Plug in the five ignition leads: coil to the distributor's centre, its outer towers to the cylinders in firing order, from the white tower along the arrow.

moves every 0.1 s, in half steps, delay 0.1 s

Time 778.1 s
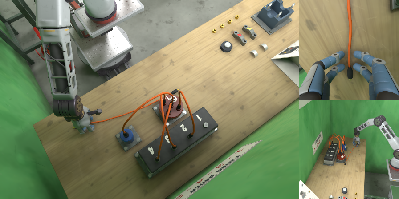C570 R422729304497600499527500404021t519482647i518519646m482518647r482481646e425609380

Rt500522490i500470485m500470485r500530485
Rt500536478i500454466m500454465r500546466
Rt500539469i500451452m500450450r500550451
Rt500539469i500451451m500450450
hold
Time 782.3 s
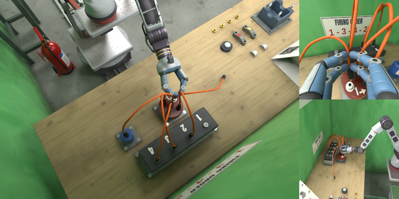C570 R521688324532530410406500466002t519491644i518508644m482509644r482492644e467589418

Rt500523488i500470481m500468480r500530481
Rt500524486i500468479m500466478r500532479
R500502502498500498500t500525485i500466477m500465476r500533477
R497506510491500493500t500526484i500465476m500464475r500534476
R494510515483500488500i500464475m500463474r500535475
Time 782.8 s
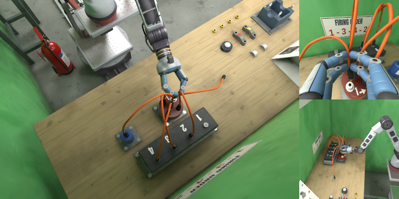C570 R521688324532529410406500466001t519491645i518509644m482509644r482492644e467589417

R494512519482500486500t500527483i500463473m500462473r500536474
R492512519482500486500t500528482i500462472m500461472r500537473
R492512517482500486500t500529481i500461470m500460470r500538471
R494512513484500486500t500530480i500460469m500459469r500539470
Rr500540469
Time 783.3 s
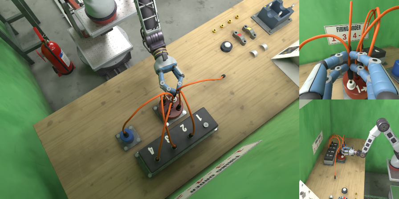C570 R519690328535511407406506466001t519491645i518508644m482509644r482492644e474595412

hold
hold
hold
hold
hold
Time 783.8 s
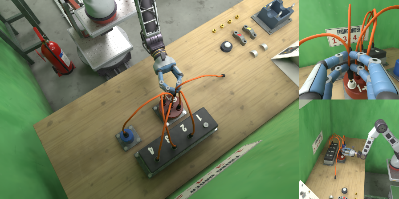C570 R519691329535506406406508466001t519491645i518508644m482509644r482492644e476598410

R500500498
hold
hold
R500506500496500500500
R500510498
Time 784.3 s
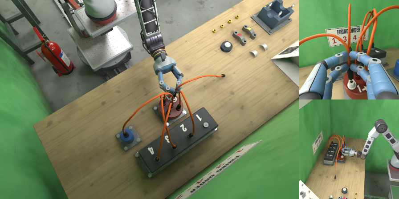C570 R519691329535506406406508466001t519491645i518508644m482509644r482492644e476598410

R500510498498500498500
R500506498498500498500
R500510498
R500510498
R500510500
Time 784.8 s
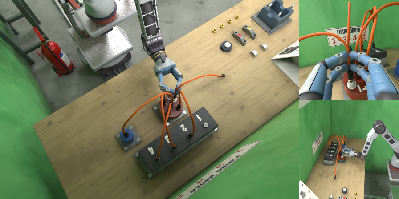C570 R519693329535503406407508465001t519491645i518508644m482509644r482492644e478601408

R500512502t500528482i500462472m500461472r500537473
R500520502
R500530502t500532478i500457465m500456465r500542466
R500532502t500536473i500454458m500453458r500546459
R498536504t500539469i500451451m500450451r500549452
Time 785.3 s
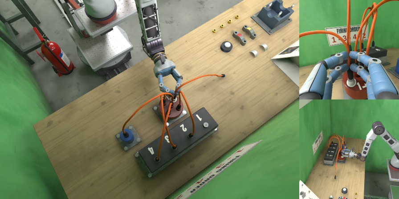C570 R519696329535502406407508465001t519491645i518508644m482509644r482492644e480603406

R498538504t500540466i500449447m500449447r500550448
R499538506
R501540504
R504542502
R502542498
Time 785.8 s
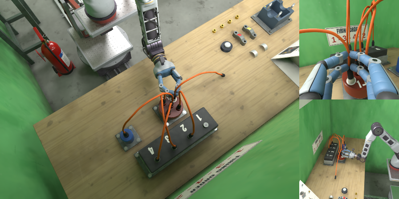C570 R519697329535500406407509465001t519492644i518509644m482509644r482492644e481606404

R500542496
R498542498
R496538500
R500520500
R502502500
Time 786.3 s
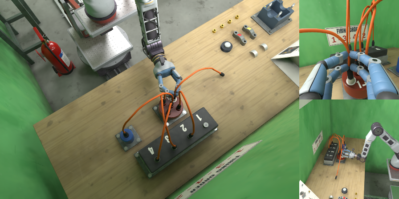C570 R519697329535500406407509465001t519492644i518509644m482508644r482492644e481606404

R502500500
R500502500
hold
hold
hold
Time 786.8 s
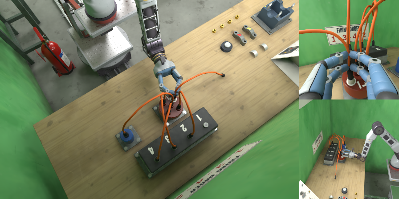C570 R519696329535503406407508465001t519492644i518509644m482509644r482492644e480604406

Rt500536472i500453456m500452456r500547457
Rt500520488i500470481m500470481r500529482
Rt500499500i500498499m500498499r500501499
Rt500492503i500508503m500508503r500492503
R500504500t500492503i500510503m500509503r500491503
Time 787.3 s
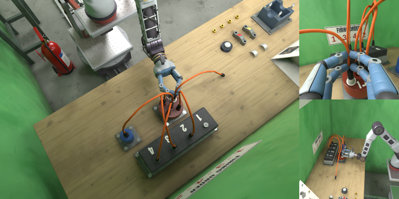C570 R519696329535503406407508465002t518490645i518508644m482509644r482491644e480603406

Rt500493502i500510503m500510503r500490503
R499500506i500504501m500504501r500496501
R494496517m500500499
R496490532500502502500t500501500i500499500r500501500
R501482542m500499500
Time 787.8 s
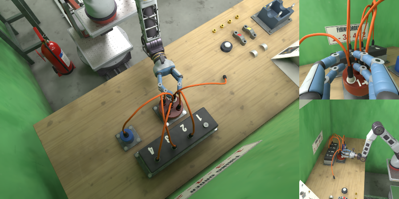C570 R518697331535503406407508465020t519481647i518517647m482518647r482482647e480603406

R522482547500506502500t500498499i500503499m500504500r500497499
R548488548500512504500t500496499i500505499m500505500r500495499
R576504552501520504500i500505500r500496500
R594518554502524502500
R604530555504528500500
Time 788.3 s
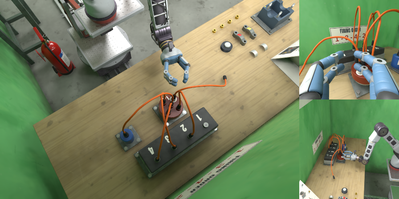C570 R527694343526504404404506474026t519479646i518521646m482521646r482479646e488601419

R604532555509530495500
R602530555514534488500
R600528553518536482500
R600528553525536477500
R600528553532538472500
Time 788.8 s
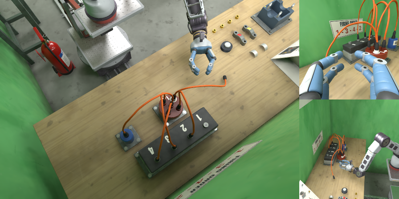C570 R554702358498513401401513504028t519478646i518522647m482522646r482478647e508613435

R597530548536536468500
R588532541538530468500
R566528524531522474500
R540524503522512483500
R516520488511506489500
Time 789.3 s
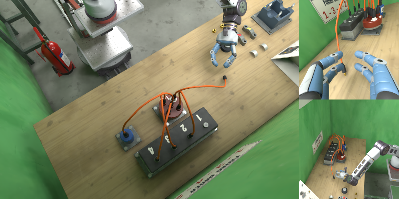C570 R577711370477545414413531539028t519478646i518522647m482522646r482478647e517625441

R502514484504502497500
R497508488
hold
hold
R500500498500498498500
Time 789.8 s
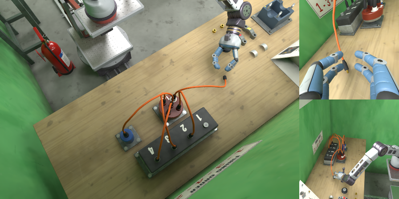C570 R578714368477551417416532543028t519478646i518522647m482522646r482478647e518628439

R499498492500490498500
R500494484500478496500
R499494474505462493500
R500496466509450489500
R498504466516444488500
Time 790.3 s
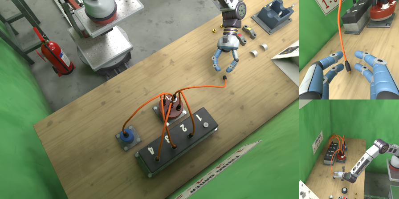C570 R579714364492553415411534529028t519478646i518522647m482522646r482478647e514621437

R495512471522446489500
R493514479521458491500
R494512487515474494500
R499508496508488499500
hold
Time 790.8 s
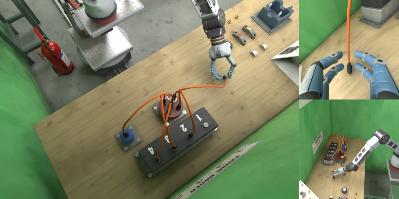C570 R579716358530564429409541498028t519478646i518522647m482522646r482478647e501608429

R500500498
hold
hold
hold
R505508491502496498500t500503500i500496500m500497500r500504500
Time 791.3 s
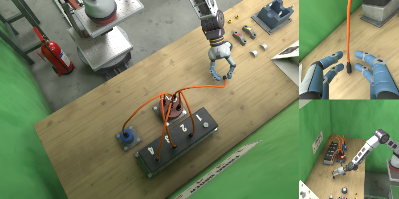C570 R579717358531565430408540497028t519478646i518522647m482522646r482478647e500608428

R508516483504494497500t500505500i500495500m500496500r500505500
R509520479504496497500i500495500m500496500
R508514485t500504499i500493498m500494499r500507498
R503508490t500514494i500478490m500479491r500522490
R500504496500498500500t499500500i500499500m500499500r500501500
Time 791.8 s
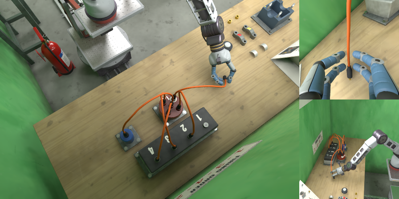C570 R581720354534566433409542496014t519484646i518515646m482516646r482485646e501610425

Rt500497502i500506502r500494502
R500500500t500502500i500495499m500495499r500505499
Rt500524487i500466480m500466480r500534480
Rt500539471i500449455m500449455r500551455
Rt500502500i500497500m500496500r500504500
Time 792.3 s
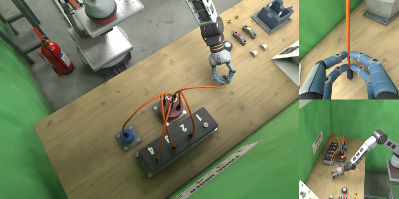C570 R581721354534566433409542495003t518489644i518508644m482510644r482492644e501611425

Rt500516492i500476487m500476487r500524487
Rt500520490i500471483m500471483r500529483
Ri500472483r500529482
hold
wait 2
R500490500
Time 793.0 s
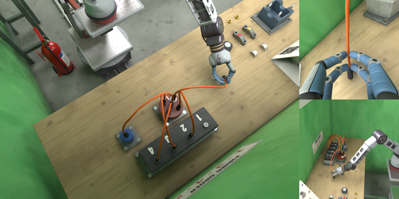C570 R581721354534566433409542495003t518489645i518508644m482510645r482492645e501611425

R498476498498502502500
R494458485493504505500
R486444468487506510500
R471434442475512519500
R461430421469520526500
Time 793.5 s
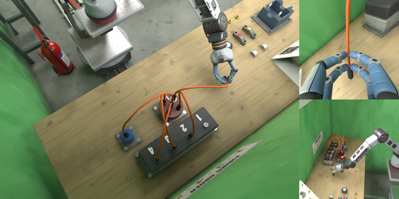C570 R579710349528563427407537495003t518489645i518508644m482510645r482492645e499608426

R455432408466528532500t500523488i500469480m500468480r500531480
R450430401467532536500t500527484i500463474m500462474r500537474
R448430397472538535500t500531480i500459468m500458467r500541467
R448430395476542531500t500535475i500455460m500454460r500545460
R452436397481544526500t500538471i500451453m500451453r500548453
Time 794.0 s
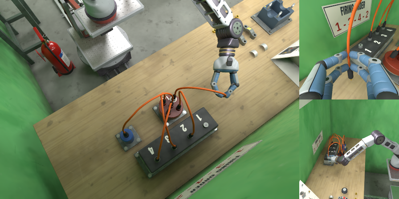C570 R565691322489542410402508516003t518489645i518508644m482509644r482492644e501614420

R452440401483546520500t500541466i500449446m500448446r500551446
R454454414488542513500
R456470428493534505500
R463492443494524501500t500540467i500449447
R471512456496514500500
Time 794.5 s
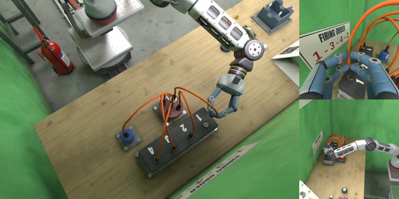C570 R552678299452530418414499550002t518490644i518508644m482509644r482493644e507636405

R481520472
R488514482t500539469i500450450m500450450r500549450
R495508491t500535475i500454459m500453459r500545459
Rt500530481i500459468m500458468r500541468
R502500500t500525486i500464476m500464476r500535476
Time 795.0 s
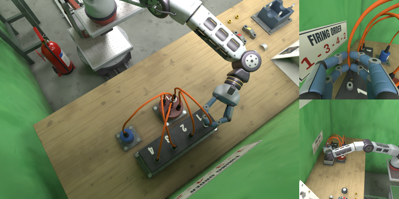C570 R548682293449529419416500554002t518490644i518508644m482509644r482493644e507644400

Rt500520490i500472483m500471483r500528483
hold
Ri500471483
hold
hold
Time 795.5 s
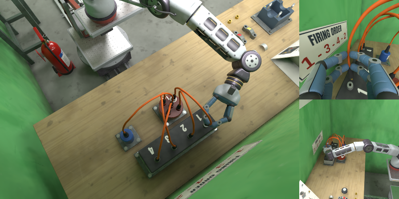C570 R548682293449529419416500554003t518489645i518508644m482510645r482492645e507644400

R503504506494500501500
R508508513484500502500
R512512518480500502500
R510514517478500501500
R508516517477500503500
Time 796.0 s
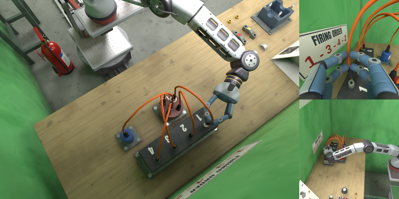C570 R550683296449520416416506553003t518489645i518508645m482510645r482492645e509645402

R508516515479500504500
R503512510484500502500
R500510504490500501500
R498512498
R497514496
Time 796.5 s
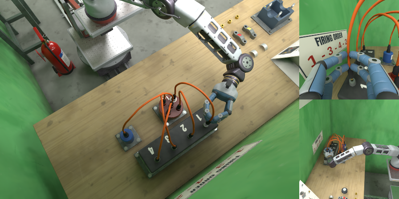C570 R551686299449506414415512552003t518489645i518508645m482510645r482492645e511649403

R496512498
R500510500
R502516500
R502526502t500522488i500470481m500469481r500530481
R502534502t500527485i500464475m500463475r500536475
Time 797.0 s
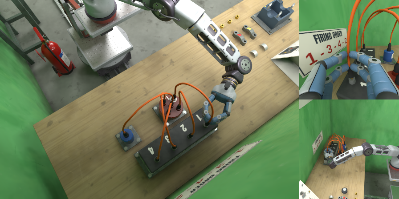C570 R551689298448506414415512552003t518489645i518508645m482510645r482492645e511651402

R502536500t500531480i500459468m500458468r500541468
R500540500t500535476i500455461m500454461r500545461
R502546502t500538471i500452454m500451454r500548454
R502548500t500541466i500449446m500448446r500551446
R500550496
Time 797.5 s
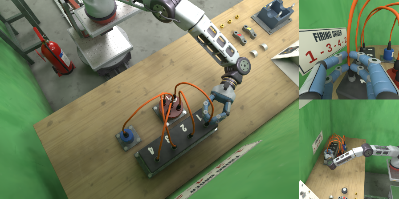C570 R551691299448504414415513552002t518490645i518508644m482509645r482492645e512653402

R499550494t500538470i500451452m500450452r500549452
R495550493t500538471i500451453m500451453
R496544498t500539470i500451451m500450451r500548451
R496542501t500539469i500450450r500549450
R498526502i500450449m500449449r500550449
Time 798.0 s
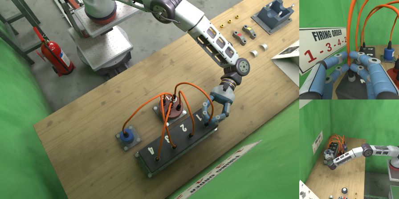C570 R551692298449504414415513552002t518490644i518508644m482509644r482493644e512654402

R500502498t500540468i500449448m500449448r500550448
R500494498t500541467i500449447m500449447r500550447
R500496500i500449446m500448446r500550446
hold
hold
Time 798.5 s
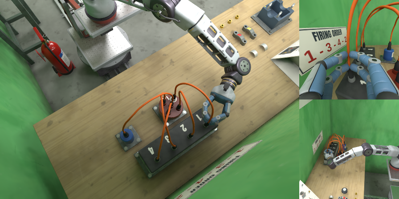C570 R551691298449506414415512552002t518490644i518508644m482509644r482493644e511652402

Rt500540468i500450448m500449448r500549448
Rt500529481i500460469m500460469r500539469
Rt500508497i500488494m500487494r500511494
Rt500495502i500507502m500506502r500492502
Rt500494502i500510502m500508502r500490502
Rt500493502i500511502m500510502r500489502
Rt500496501i500506501m500506501r500494501
Rt500499500i500501500m500502500r500499500
R502500502t500501500i500499500m500499500
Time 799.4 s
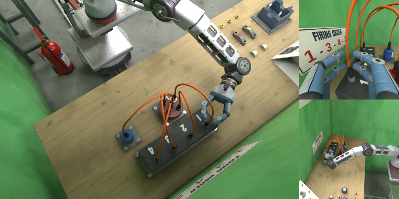C570 R551691298449506414415512552019t518482647i518518646m482517647r482482647e511652402

R507498509
R514494520
R522482533502502500500
R531470546506502501500t500497500i500502500m500503500r500498500
R541460561512502499500t500494500i500506500m500506500r500494500
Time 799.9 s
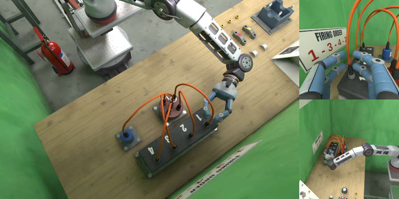C570 R553690302448507415416511552017t518483647i518517646m482517647r482483646e513651405

R548456568521502496500t500491500i500509500m500509500r500491500
R552462571527502495500t500490500i500511500m500511500r500489500
R546470566527500497500t500492500i500509500m500509500r500491500
R534480551520498498500
R522488531512498497500
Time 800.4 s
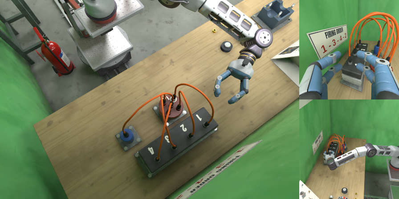C570 R565680320448523418416503554040t518472647i518528646m482528647r482472647e517645415

R510494513506500499500
hold
hold
hold
hold
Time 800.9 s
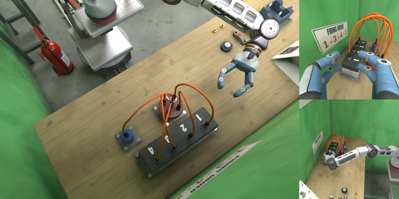C570 R568679325448529419416500554045t518470647i518530646m482530647r482469647e517644417

hold
hold
hold
hold
hold
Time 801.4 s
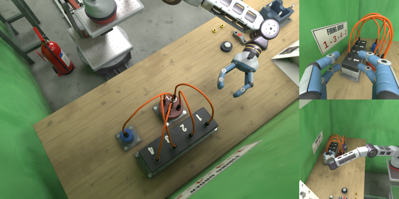C570 R568679324448529419416500554045t518470647i518530646m482530647r482469647e517644417

done
